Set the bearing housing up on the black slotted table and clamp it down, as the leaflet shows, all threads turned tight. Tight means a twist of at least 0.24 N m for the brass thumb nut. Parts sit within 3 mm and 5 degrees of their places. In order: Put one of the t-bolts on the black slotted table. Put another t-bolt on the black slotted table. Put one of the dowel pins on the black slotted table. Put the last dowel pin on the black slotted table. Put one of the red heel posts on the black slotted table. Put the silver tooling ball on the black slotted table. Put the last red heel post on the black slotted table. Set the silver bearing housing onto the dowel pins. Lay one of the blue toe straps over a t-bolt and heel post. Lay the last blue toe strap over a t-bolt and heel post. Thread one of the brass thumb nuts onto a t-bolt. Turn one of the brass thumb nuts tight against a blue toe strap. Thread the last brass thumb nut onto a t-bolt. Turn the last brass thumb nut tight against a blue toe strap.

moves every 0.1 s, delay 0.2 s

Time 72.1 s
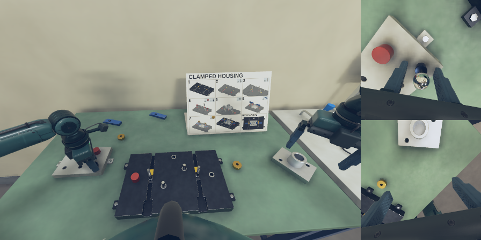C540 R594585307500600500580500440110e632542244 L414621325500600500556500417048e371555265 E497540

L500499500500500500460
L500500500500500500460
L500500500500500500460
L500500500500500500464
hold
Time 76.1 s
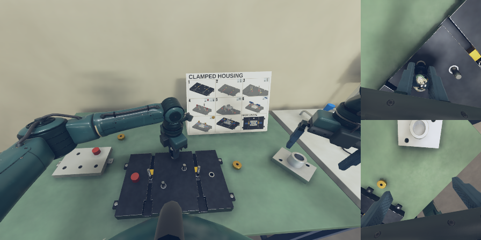C540 R594585307500600500580500440110e632542244 L491615333499600501555501416023e422561305 E497540

L500505500
L500505500
L500505499
L499504499
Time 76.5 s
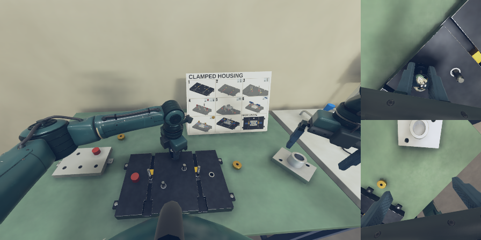C540 R594585307500600500580500440110e632542244 L491618333499600501555501416023e422563305 E497540

L499506499
hold
L500500500500500500500
hold
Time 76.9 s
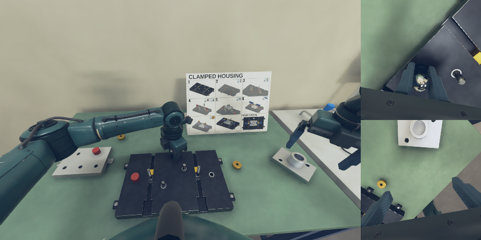C540 R594585307500600500580500440110e632542244 L491619333499600501555501416023e422563305 E497540

hold
hold
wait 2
L500500500500500500515
L499500499
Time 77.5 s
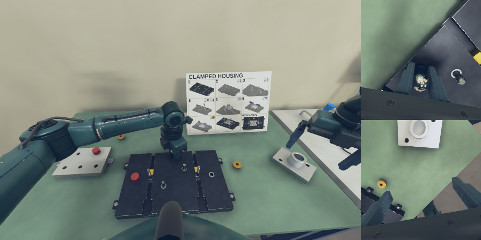C540 R594585307500600500580500440110e632542244 L491618333499600501555501416023e422563305 E497540

hold
L500500500
hold
L501493500
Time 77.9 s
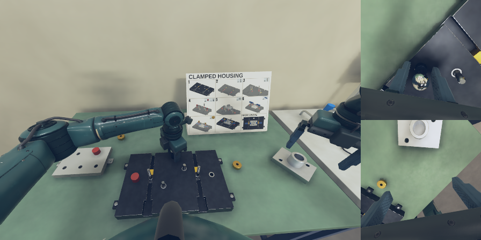C540 R594585307500600500580500440110e632542244 L491619333499600501555501416038e422563305 E497540

L500484500
L499471501
L497461501
L481467502
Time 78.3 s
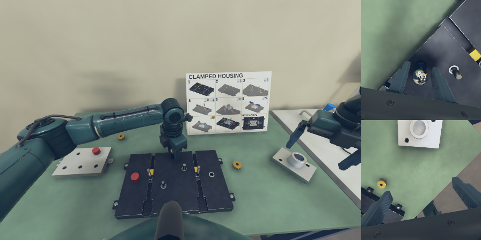C540 R594585307500600500580500440110e632542244 L491612333499600501555501416038e421560306 E497540

L461481503
L448493505499499500500
L446500505
L446504505e461497480
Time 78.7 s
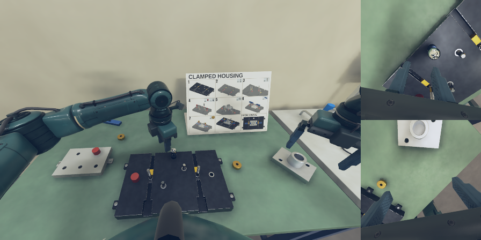C540 R594585307500600500580500440110e632542244 L477602334500600501555501416038e410556303 E497540

L446505505500500501511e463497478
L446506505e465498476
L446507504499500500500e468499475
L446507504e471498475
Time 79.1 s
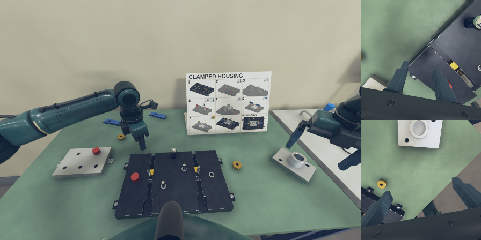C540 R594585307500600500580500440110e632542244 L454604337499600501555501417049e393555293 E497540

L446507505e474498475
L447507505e477497476
L447508505500499500500
L449509505
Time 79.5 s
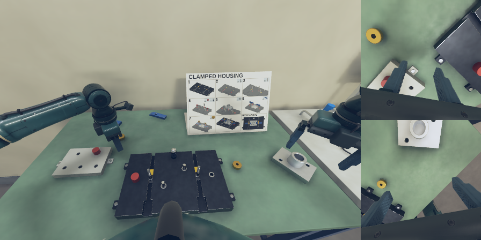C540 R594585307500600500580500440110e632542244 L434607338500600500555500417049e384555285 E497540

L452509504
L463510503
L476510502
L488507501
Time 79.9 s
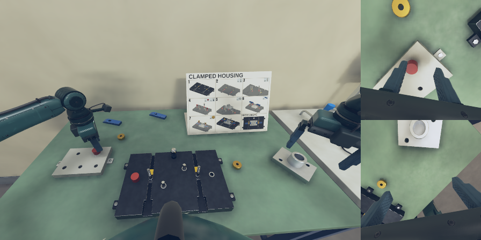C540 R594585307500600500580500440110e632542244 L411611341500600500556500417049e376554275 E497540

hold
hold
hold
hold
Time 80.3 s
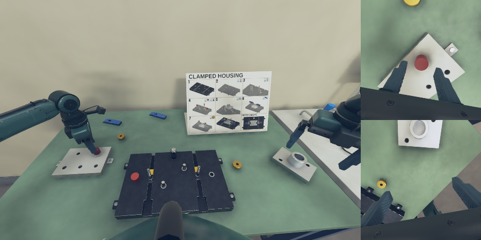C540 R594585307500600500580500440110e632542244 L408613341500600500556500417049e375555274 E497540

L501509500
L502518500
L501520500
L500516500
L500510500
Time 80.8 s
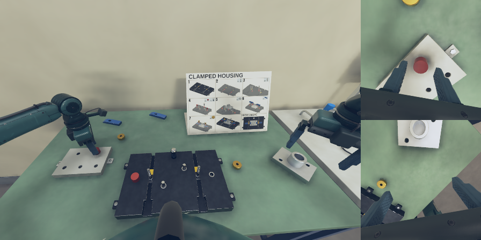C540 R594585307500600500580500440110e632542244 L409616341500600500556500417049e376556274 E497540

hold
hold
L500499500500500500460
L500499500500500500460
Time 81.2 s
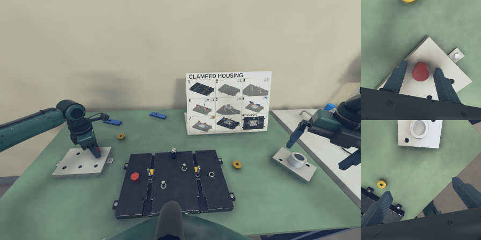C540 R594585307500600500580500440110e632542244 L409621341500600500556500417049e376558274 E497540

L500500500500500500460
L500500500500500500463
hold
hold
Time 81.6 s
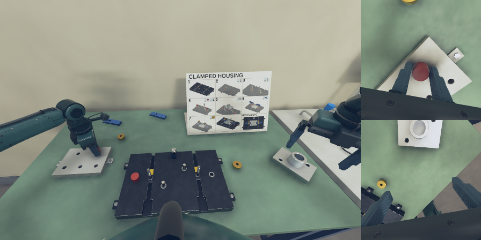C540 R594585307500600500580500440110e632542244 L409621341500600500556500417028e376558274 E497540

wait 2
L500491500
L503482499
L517476497
L534476493e504492508
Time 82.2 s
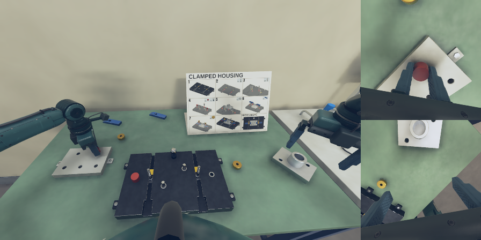C540 R594585307500600500580500440110e632542244 L409620341500600500556500417027e376557274 E497540

L545480490e508494513
L551484489e512498517
L553487488e515499520
L553486488
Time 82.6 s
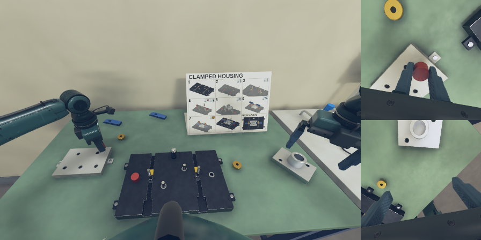C540 R594585307500600500580500440110e632542244 L421610338499600500556501417027e378555277 E497540

L554487488
L554487489
L554488489
L553489488
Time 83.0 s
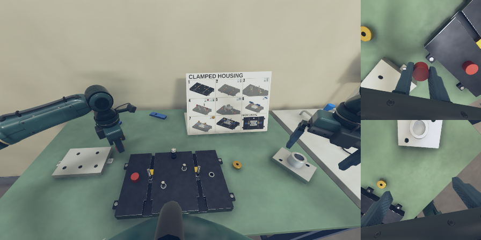C540 R594585307500600500580500440110e632542244 L444605333499600500556500417027e385555286 E497540

L553489488500501499500
L554489488e538496524
L554490488e542495523
L554492488e542496520
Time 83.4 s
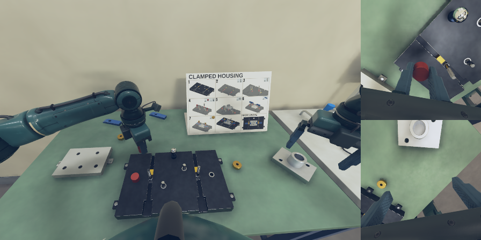C540 R594585307500600500580500440110e632542244 L467600328499600500555500417027e399555297 E497540

L554493488
L554494488
L554496488
L554500488
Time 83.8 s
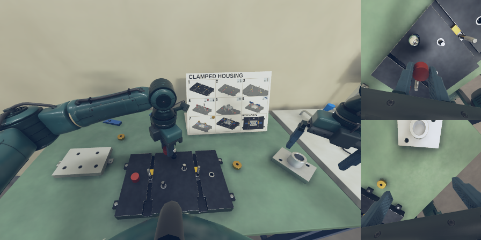C540 R594585307500600500580500440110e632542244 L490596322500600500555500417027e418553306 E497540

L553506488
L551514488
L542526490
L530534493
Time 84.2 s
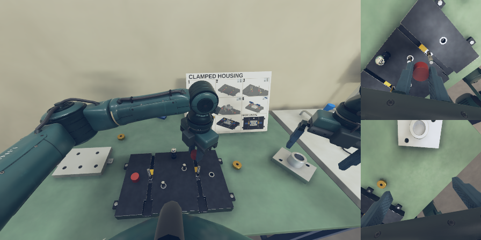C540 R594585307500600500580500440110e632542244 L513596317499600500555500417027e439553309 E497540

L515532497
L505524499e504508498
L501513500
L500504500500501500500
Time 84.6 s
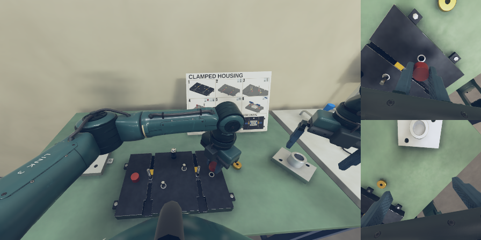C540 R594585307500600500580500440110e632542244 L527610314500600500555500417027e452560307 E497540

hold
L499499500500500500500
hold
L500501501
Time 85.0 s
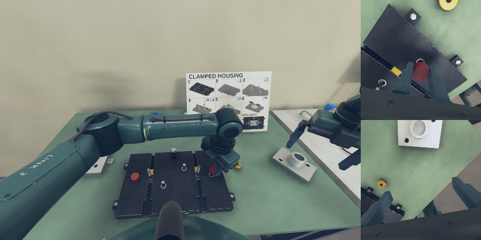C540 R594585307500600500580500440110e632542244 L527612313500600500554500416027e452560307 E497540

L500503501
L500503500
L499503500500500501500
L499504500
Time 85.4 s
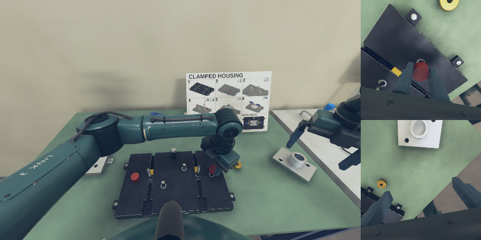C540 R594585307500600500580500440110e632542244 L527613314500600500555500416027e452560307 E497540

L500505500
L501505500
L500504500
L500504500
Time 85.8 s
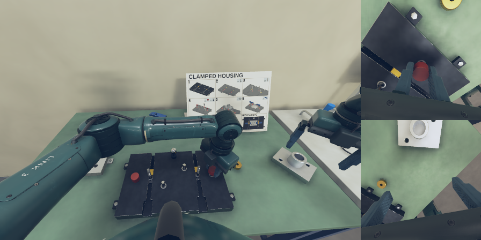C540 R594585307500600500580500440110e632542244 L527614314499600500555500416027e452561307 E497540

L500505500
L500505500
L499505500
L499505500
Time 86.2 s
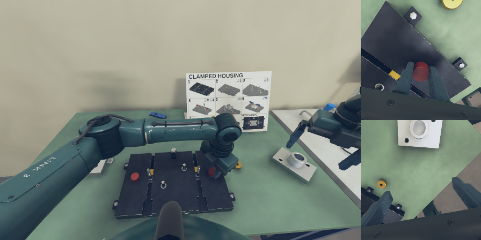C540 R594585307500600500580500440110e632542244 L527616314499600500555500416027e453562306 E497540

L499505500
L500505500
L500506500
hold
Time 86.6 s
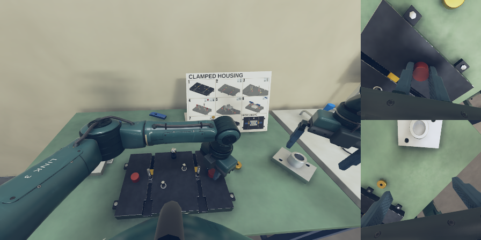C540 R594585307500600500580500440110e632542244 L527618314499600500555500416027e452563306 E497540

L500500500
hold
hold
hold
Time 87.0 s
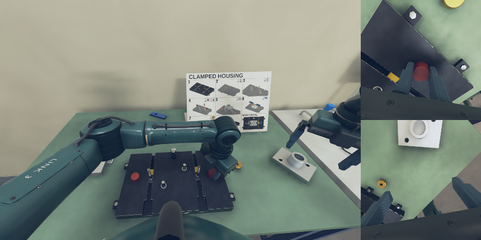C540 R594585307500600500580500440110e632542244 L527618314499600500555500416027e453563306 E497540

hold
hold
L500500500500500500515
hold
hold
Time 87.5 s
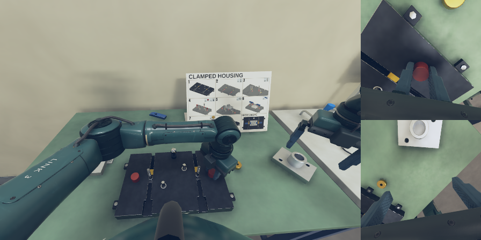C540 R594585307500600500580500440110e632542244 L527618314499600500555500416027e453563306 E497540

hold
hold
hold
R502502502500500500466 L499496500
R506507507 L499488500
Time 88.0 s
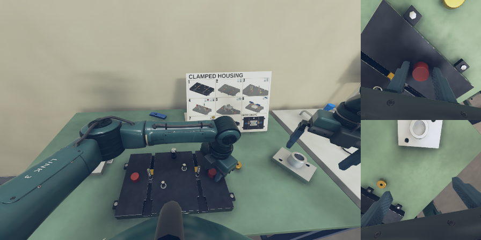C540 R594585307500600500580500440110e632542244 L527618314499600500555500416042e453563306 E497540

R512514514 L495479500
R518521520500501500500 L486471498
R523526525 L473469497
R525529528500501500500 L460474495
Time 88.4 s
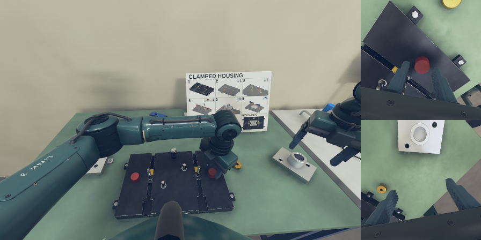C540 R599590312500600500580500440080e631542246 L524610313499600500555500416042e449559307 E497540

R525529529500501500500 L452480494
R524528526501501500500 L449484494
R519525521501501500500 L448487493e449493494
R512520513 L447489492499500500500
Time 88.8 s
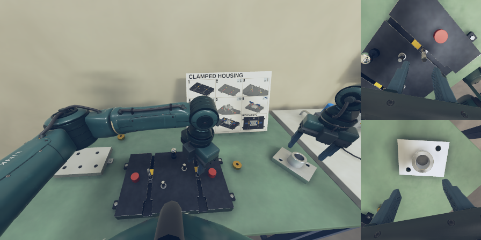C540 R609601322500600499579500439076e631543251 L508601311500600500555501416042e436557308 E497540

R506513508 L447489493
R503507503 L446490493
L446491493
L447492493
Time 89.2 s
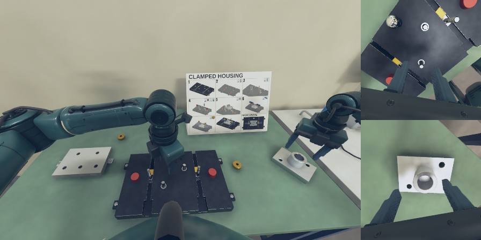C540 R613609327500600500579500438076e630545255 L485596309500600500555500416042e414555304 E497540

L447492493
L446492493
L446492493
L447492493
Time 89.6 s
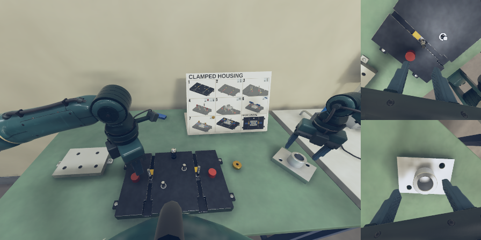C540 R614609327500600500579500438076e630545255 L459592305500600500555500416042e388552289 E497540

L447492493
L447493493
L447493493500500500500
L447493493
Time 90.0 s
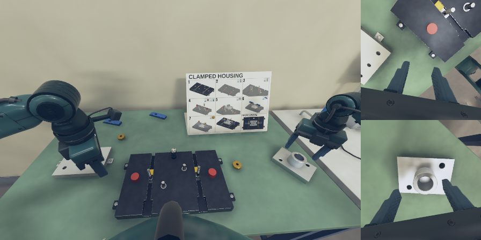C540 R613609327500600500579500438076e630545255 L439589303500600500555500416042e375550274 E497540

L447493493
L447493494
L448494494
L450495494
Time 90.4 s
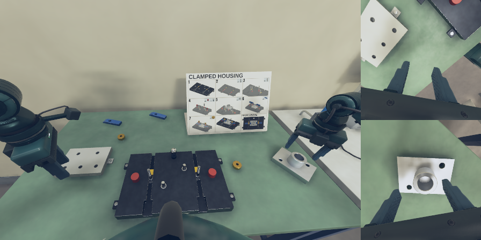C540 R614609328500600500579500438076e630545255 L416586300500600500555500416042e365546251 E497540

L457498494
L469501496
R500500500 L481503498
L492502499
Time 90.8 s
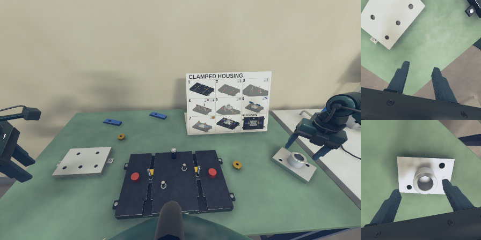C540 R614609328500600500579500438076e630545255 L397584298501600500555500416042e362542233 E497540

hold
R500500500500501500500
hold
hold
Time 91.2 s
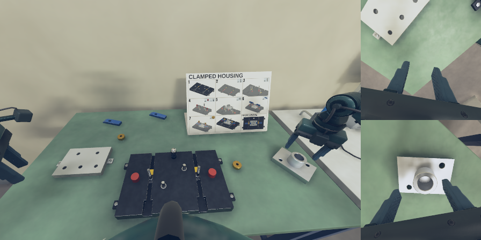C540 R613609327500600500579500438076e630545255 L393585297500600500555500416042e362541230 E497540

R503506497
R505513494
R504521495 L500500500
R502525498
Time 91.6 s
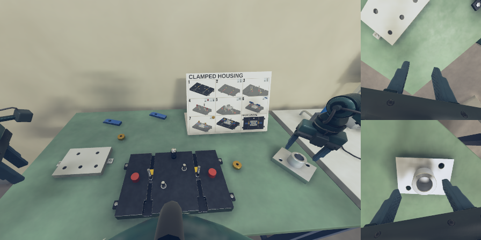C540 R614611327500600500578500438076e630545255 L394585297500600500555500416042e362541230 E497540

R500522500
R500515500
R500507500
hold
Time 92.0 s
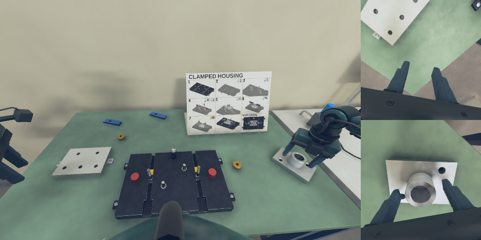C540 R615620326500600500578500438076e630546255 L393585297500600500555500416042e362541230 E497540

hold
R500500500500499500460
R500500500500499500460
R500500500500500500460
R500500500500500500460
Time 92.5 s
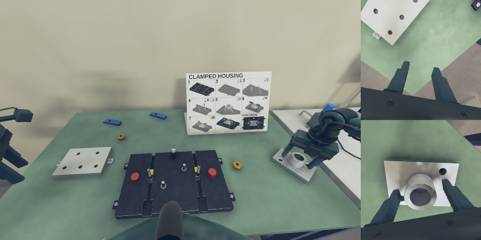C540 R615621326500600500579500438073e630546255 L393585297500600500555500416042e362541230 E497540

R500500500500500500460
R500500500500500500490
R500500500500500500490
R500500500500500500490
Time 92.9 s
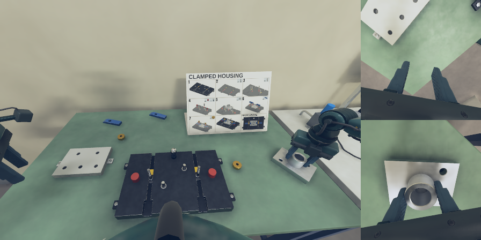C540 R615621326500600500579500438048e630547255 L393585297500600500555500416042e362541230 E497540

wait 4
R499490500
R496478499501499500500
R484466499501495500500
R471460495500491500500
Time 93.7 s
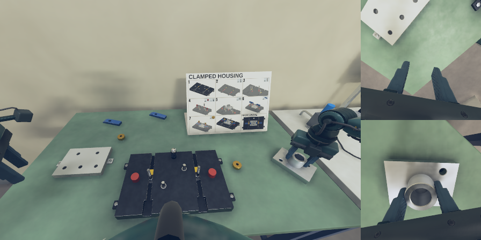C540 R614619325501600499579499438048e630546254 L393585297500600500555500416042e362541230 E497540

R459463494500489500500
R452470493501489500500
R448476492500488500500
R446480492500488500500e495496521
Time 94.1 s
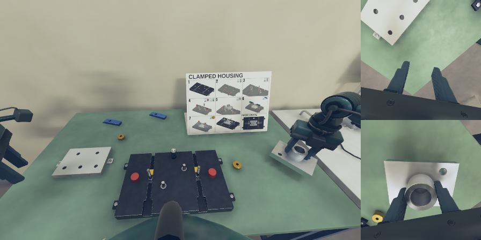C540 R604606324501600500585499447048e630545255 L393585297500600500555500416042e362541230 E497540

R445482492500488501500e493496525
R445483491500488501500e490496530
R445485491500488500500e486497533
R445485491500488500500e482496536
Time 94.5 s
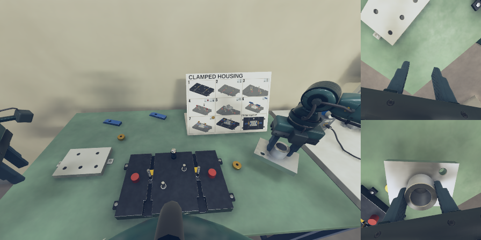C540 R581598321500600500593500463048e627544263 L393585297500600500555500416042e362541230 E497540

R444486491500488500500e477496540
R444487491500488500500e472496542
R445489492500488500500e469496541
R445490491500488501500e465493539
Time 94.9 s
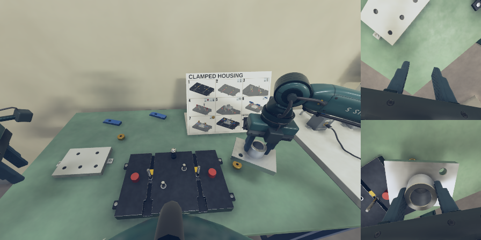C540 R557592318501600500598499480048e620542279 L393585297500600500555500416042e362541230 E497540

R444490491500488501500
R444492492500488500500
R444495492500488500500
R444497491500488501500
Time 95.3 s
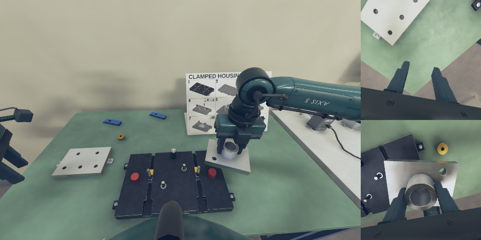C540 R533589315500600500600500498048e605540296 L393585297500600500555500416042e362541230 E497540

R444502491500488501500
R447510492500489500500
R456523494500489500500
R468532495500489501500
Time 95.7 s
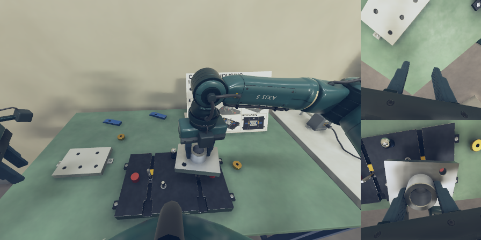C540 R509588312501600500599499516048e583540310 L393585297500600500555500416042e362541230 E497540

R483530498501492501500
R493522500501495501500
R499511500500497500500
hold
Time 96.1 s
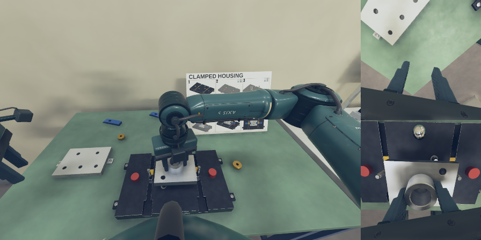C540 R495601310500600501595499530048e569546314 L394585297500600500555500416042e362541230 E497540

R501499500
hold
hold
hold
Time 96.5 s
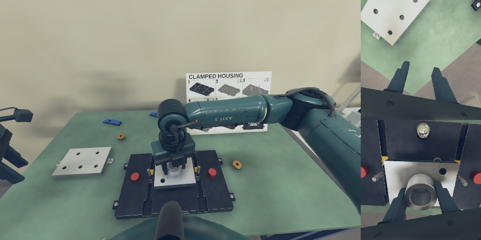C540 R494604310500600501594499533048e568548314 L393585297500600500555500416042e362541230 E497540

R500498500
R500499502500501500500
R499500503
R499500503499501500500
R499500503499501501500
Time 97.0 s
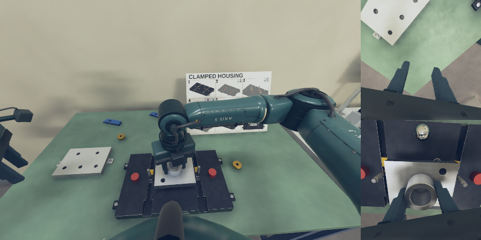C540 R494605311501600501595499532048e568548314 L393585297500600500555500416042e362541230 E497540

R499500504500501501500
R500501503500501500500
R500502501
R500503500
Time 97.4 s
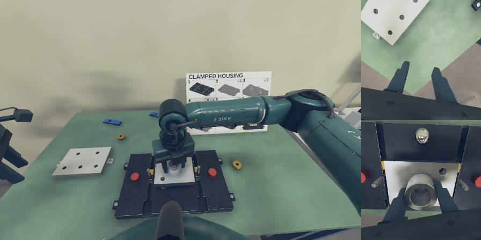C540 R494606312500600500595500531048e569549314 L393585297500600500555500416042e362541230 E497540

R499503500
R500503499
R500503499
R500503500
